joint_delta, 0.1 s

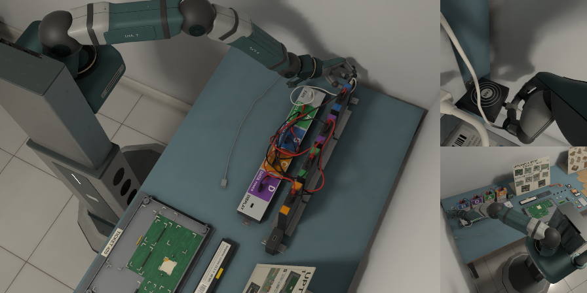R joints 58 83 59 -31 -72, 459 -686 84, -13 -87 -47, 99 -15 0, 1, tips 17 35 106, 18 57 108, 7 45 63. Torso joints 768. Base. Camera -464 -791 1431, 37 26 -89, 45 -89 -7

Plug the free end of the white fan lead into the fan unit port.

R500495506499499499t501507497i501493497m500500500 B500500500
